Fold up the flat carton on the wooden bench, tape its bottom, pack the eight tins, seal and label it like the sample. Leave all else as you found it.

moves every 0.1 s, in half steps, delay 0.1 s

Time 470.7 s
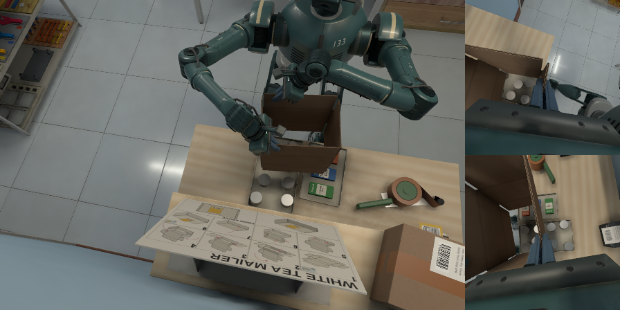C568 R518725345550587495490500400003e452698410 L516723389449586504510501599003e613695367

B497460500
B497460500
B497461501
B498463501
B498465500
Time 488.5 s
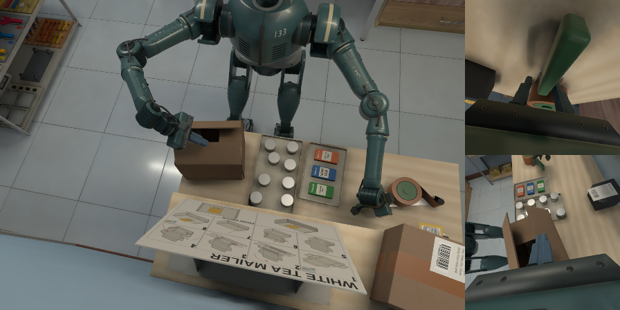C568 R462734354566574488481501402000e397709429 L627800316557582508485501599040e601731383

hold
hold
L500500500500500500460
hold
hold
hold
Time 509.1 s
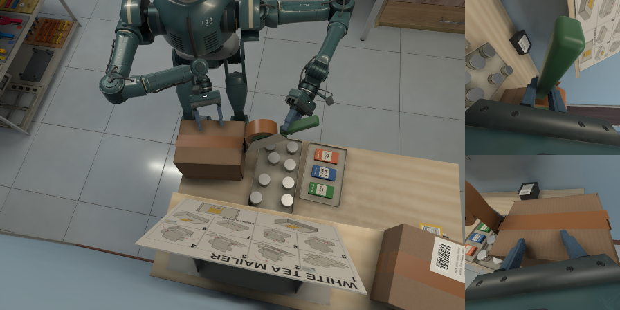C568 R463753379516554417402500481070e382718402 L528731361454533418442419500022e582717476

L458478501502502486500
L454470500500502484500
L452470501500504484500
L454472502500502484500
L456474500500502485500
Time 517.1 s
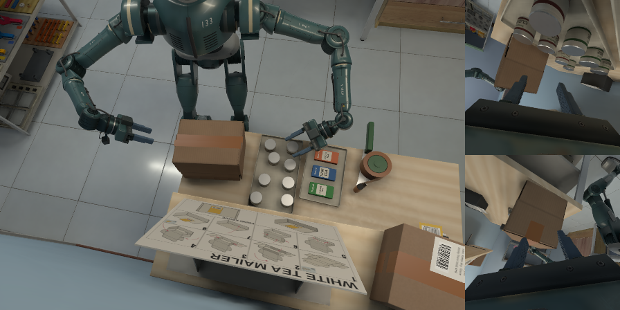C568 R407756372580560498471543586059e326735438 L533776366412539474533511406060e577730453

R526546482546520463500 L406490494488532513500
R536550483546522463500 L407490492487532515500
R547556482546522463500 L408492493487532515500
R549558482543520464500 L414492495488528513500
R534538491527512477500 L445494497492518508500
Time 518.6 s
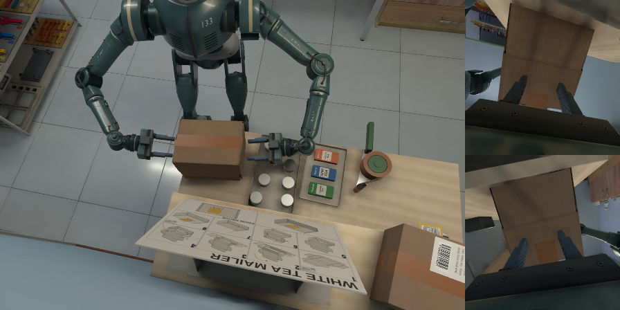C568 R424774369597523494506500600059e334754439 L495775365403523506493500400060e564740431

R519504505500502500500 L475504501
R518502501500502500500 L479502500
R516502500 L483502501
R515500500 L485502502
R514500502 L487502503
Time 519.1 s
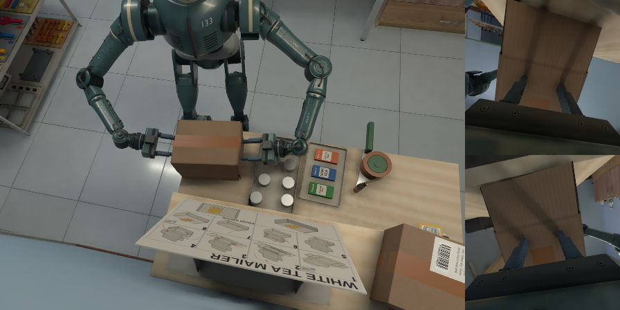C568 R427775370597523491509500600059e334755439 L490776365403523508492500400060e562741430

hold
L487502501
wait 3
R513498504 L485498500
R513484504496498501500 L485486500496498501500
R515470504489498501500 L485470500489500501500
R515460504477498502500 L488460499477500502500
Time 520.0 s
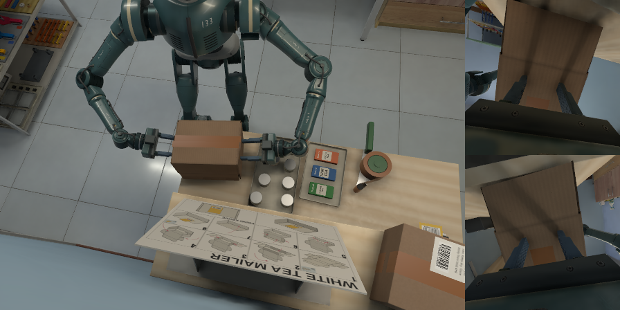C568 R427774370597523491509501600059e334754439 L489775365403523508491499400060e562741430

R515462504465498500500 L486462498465500505500
R515470504454498502500 L486470498456500508500
R515478504448498500500 L487478496450500509500
R517486505446496501500 L487484496447502510500
R515490504446494501500 L487486496447502512500
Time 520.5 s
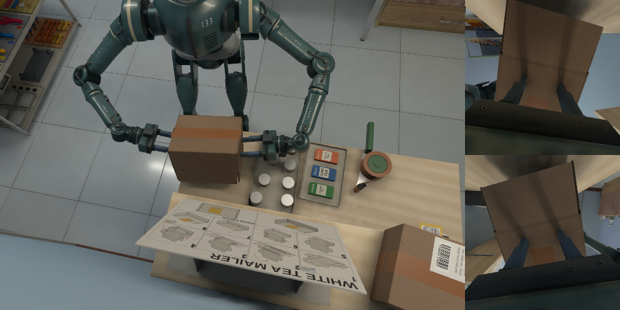C568 R428766370596521483510532594059e331754442 L490767365402521503490468406060e565740433

R517492505446494499500 L485490496446504514500
R517496507446492499500 L485492494446504514500
R517498507446492501500 L485494494446506514500
R517502505446490501500 L485494496448506515500
R517502505446490501500 L485494496448508515500
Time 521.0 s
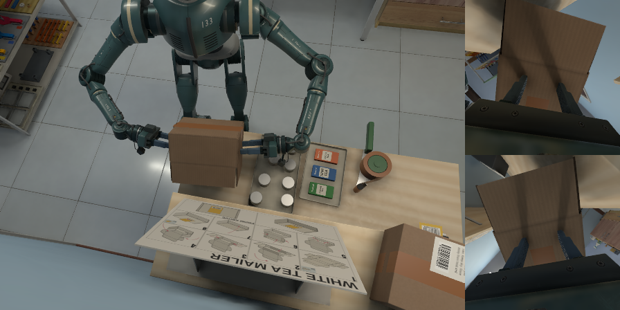C568 R428764370597511476509572569059e333760446 L490766363401512501490428431060e563745433

R515502504447488504500 L485494496448510515500
R515502506446488506500 L485494496448510515500
R515504504446488506500 L484494498446510514500
R515504504446488506500 L486494498446512514500e474514480
R515504504448488508500 L484494498446512514500e472510473
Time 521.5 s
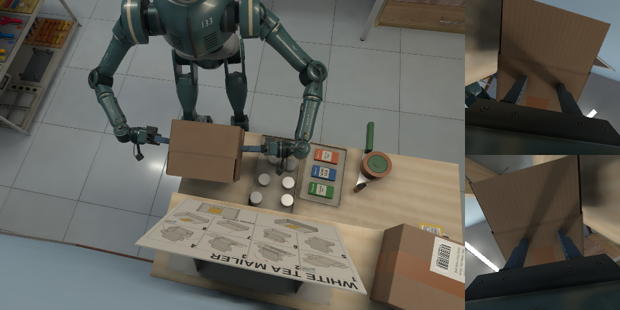C568 R429764370598501480505596528059e339768447 L490766362400505507493405471060e558750430

R513504504447488510500 L485494496449514513500
R513504504449488513500 L486494498447514512500
R513506504449488513500 L486494498447514510500
R514506502448488515500 L486496498447512510500
R514508502448488515500 L486498498446512508500
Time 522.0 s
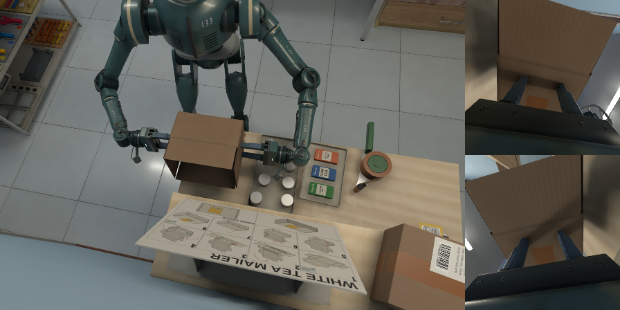C568 R429764370599500488498598483059e344772446 L490766361402503518500401517060e552751424

R512510501450490517500 L486500498446514508500
R512510501450492517500 L485504500446514508500
R513512499449492519500 L485506500446514506500
R513514499449494519500 L487508501445512505500
R513516499450496517500 L485512500445512505500
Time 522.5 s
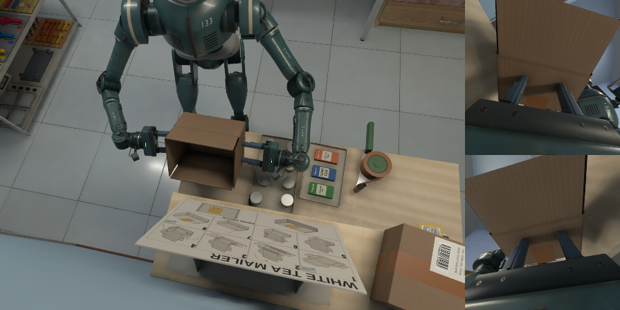C568 R429766370600508494490580441059e346772443 L490767360404509525508420559060e546751420

R513520499448498516500 L485516500446510506500
R513524499448498516500 L485518500446508506500
R513526499448498516500 L485522500445508505500
R513528499448500516500 L485528500445508503500
R513538499448500515500 L486538498446506506500
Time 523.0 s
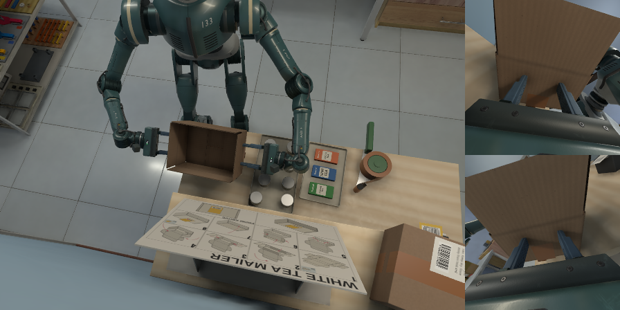C568 R429771370598518491484543411059e346773444 L490772359405518525515456589060e545751419

R513546499449500513500 L486548498448504508500
R515550500456500510500 L486552498454502508500
R514546502464500509500 L485548500463502504500
R514536502480500505500 L485536500479502502500
R514524502 L485526500
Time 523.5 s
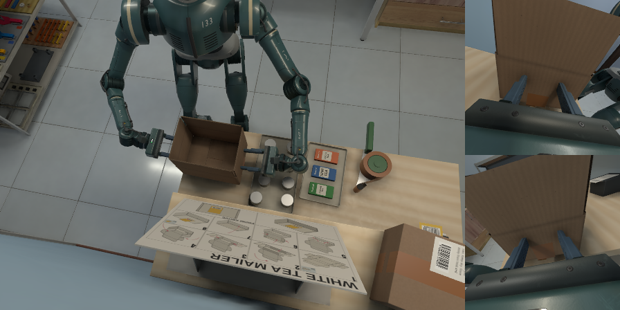C568 R429782370595523481480503402059e347777450 L490783358405523520520496598060e543755420

R514512502 L485514500
hold
hold
R512506503
R510506503 L485502502
R503508503 L492506500
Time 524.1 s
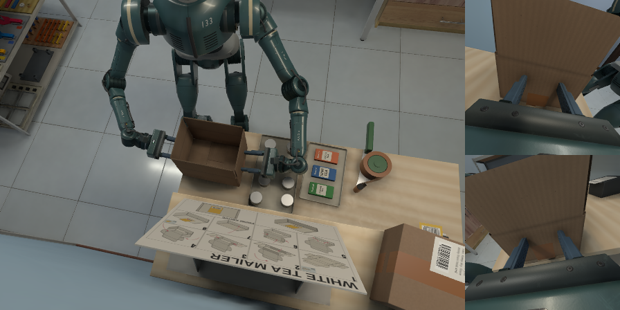C568 R429785370595522480479500402059e348778451 L490786358405523520520499598060e542756420

R495508505 L502504499
R474492509 L523486492
R456460510499500502492 L544458490498498499460
R461422506500500506500 L539422494497498495460
R483396501503500511492 L518396503498500491460
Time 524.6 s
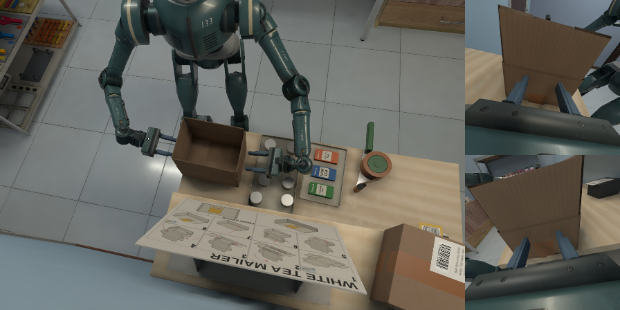C568 R423780372595523480480500402051e345776452 L496781357405523519520500598050e543754419

R504378493502500515500 L497378510497500487460
R518374488504500516492 L484374514499500483463e546448513
R532376482505500518500 L469376522497500481500
R542384475504502522492 L457384527498500479500
R560396465506502524500 L440396537496498476500
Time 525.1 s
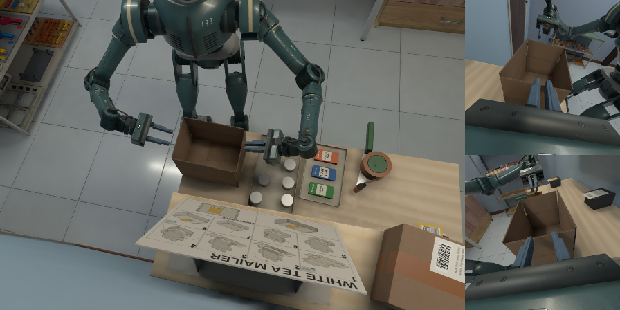C568 R427749369591537481480500402032e339762439 L492750360409537518520500598005e554742422

R575414457506502529492 L427416546495498472500
R589452448509502536500 L412456554493498465500
R595496444508504540492 L405502556493498459500
R580554452510504540500 L418558548493498459500
R558590464508504538495 L442590536494498463500
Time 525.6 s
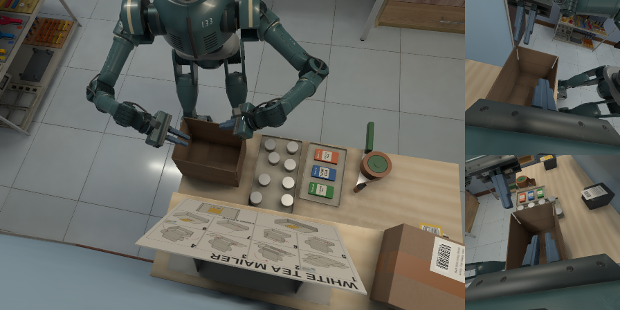C568 R448737357575564483478500402013e356741413 L472738372425564513517500598000e555731419

R528574481506502524500 L472572519496498476500
R510532494501500511497 L490530506
hold
R500500500
R502508499501502498500 L498506501
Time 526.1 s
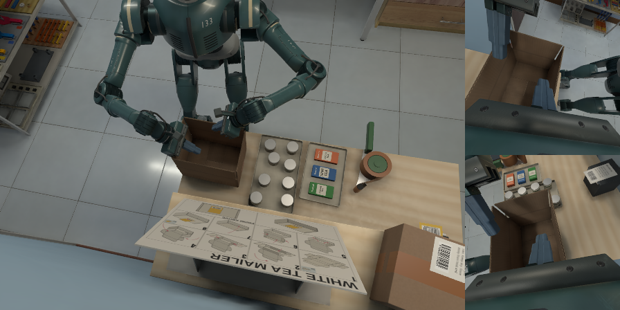C568 R453749354564575484477499403000e366738408 L466749375434575511516500599000e553732418

R512540493501506498500 L487542509500506500500
R519570483500510500500 L476574518500510500500
R517562461500508500500 L481566538
R507532444 L493536556500504500500
R495514436 L506518566
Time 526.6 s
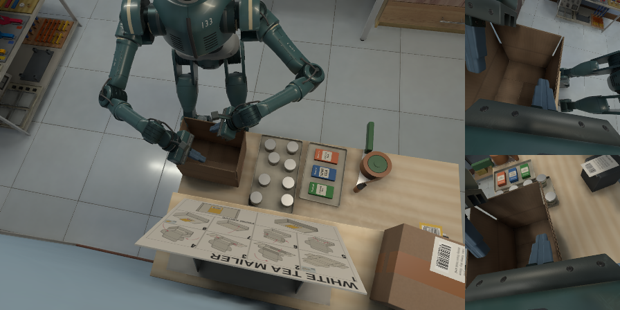C568 R456760348564575481472500404000e369742408 L463761381435574514521500598000e553737419

R487518436 L513518566
R482532437 L516530561
R483542441 L515542556
R487536459 L511538541
R491518474 L508520523e516496517
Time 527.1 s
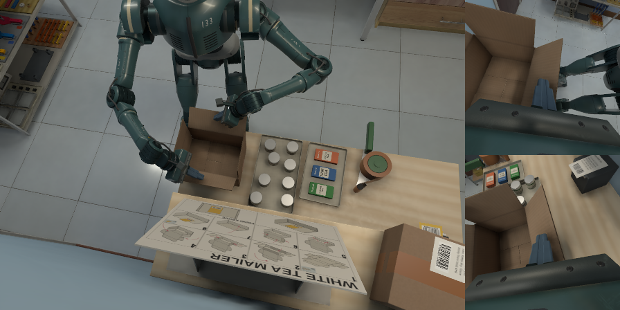C568 R454766334564575482473500404000e377740405 L465767395434574513521501598000e561740428

R494476486 L504478514
R496434493 L504436509
R497402495 L501404504
R499394498e509450490 L501396502
R500426500 L500428500
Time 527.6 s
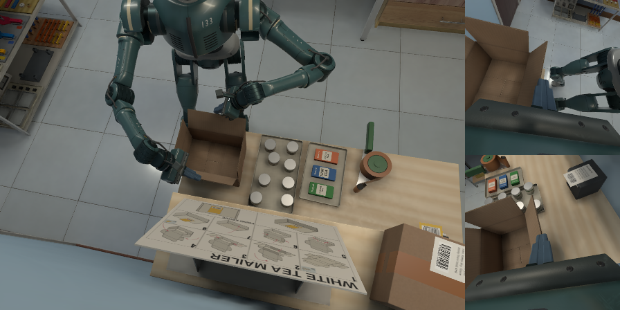C568 R453753331564575481472500404000e380734404 L466754398435574514521501598000e563735428

L500472500
R500498500
hold
R497498503499500498500 L507500496500498500540
R479498521492504498500 L548500476501490496540
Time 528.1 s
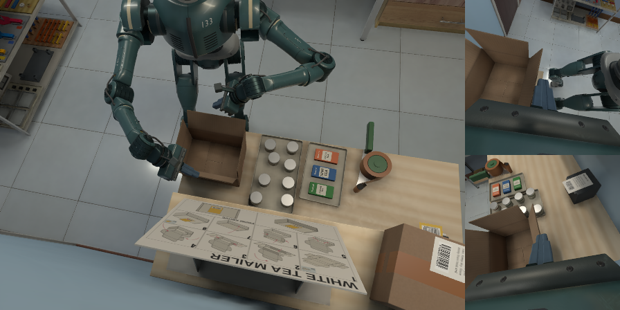C568 R453747331563575481472499404000e381729403 L466748397435574514522500598000e562732426

R460498541485508496500 L593502451502480492540
R446500553483508495500 L614502434503476490540
R445498557483508495500 L612504426503474490540
R443498561485506496500 L605506413503472488533
R442498565487504496500 L599510405501472488500
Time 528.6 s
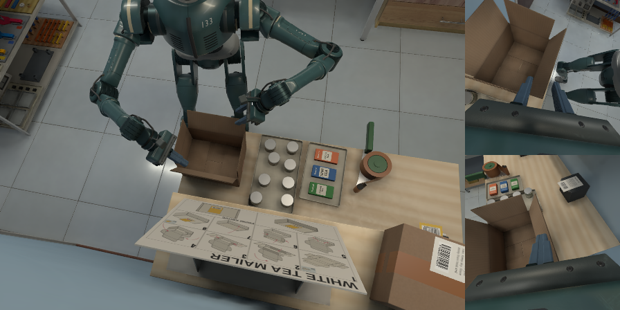C568 R442746343565569467465488407000e361739410 L490749383438579504503497600043e569730434

R437498568489504495500 L587514396501470488500
R434498571493504494500 L577520389502468486500e478490467
R431496574497504495500 L561528380502466484500e466486451
R430496578500504494500 L543536375502466484500
R429498582502504492500 L521550375502464484500
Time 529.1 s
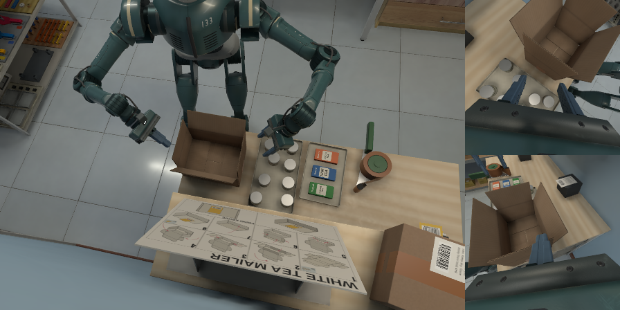C568 R425745361566563459461483410000e339744426 L510754355449585491475495597063e565727429

R429498584507504491500 L499560379502464484500
R430498580509504490500 L473572391500466485500
R433496577512504487500 L452580404500466485500
R439496570514506487500 L435586420500468485500
R447496562514506487500 L429582436501472488500
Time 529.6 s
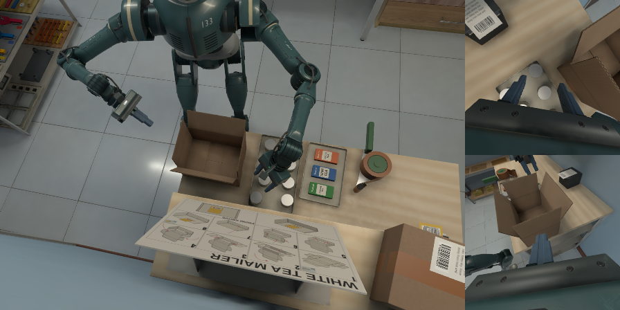C568 R407745382570559460455493411000e321740451 L506772328464591481447497585063e547728412

R469498537 L448556463500484492500
R488498513503500497500
hold
hold
hold
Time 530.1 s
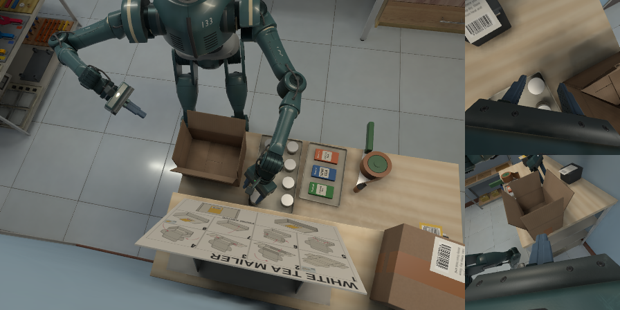C568 R402744388572558462453499412000e315731465 L499781322471593478439500579063e535731406

hold
hold
L498500499
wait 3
L516540500500500500497
L532576503500498500497
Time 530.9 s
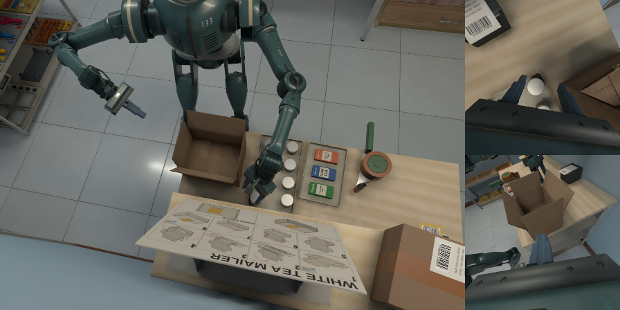C568 R402744388572558462453499412000e315732465 L498781322471593477439500580063e535731406

L530582504500498500500
L512554501
L500534500
L500528500500500500480
L500516500
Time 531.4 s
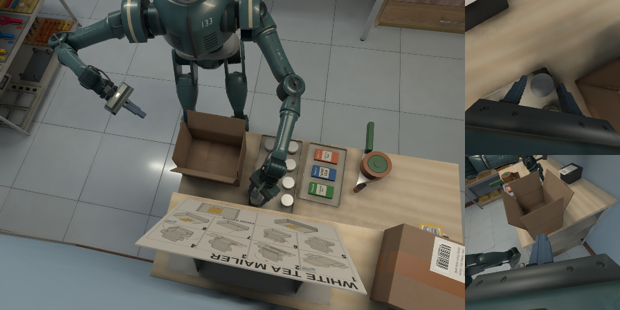C568 R402744388572558462453499412000e315732465 L503797323471593477439500579056e535738408

hold
hold
L500498500
L500482500
L500460500500500500490
L498430501
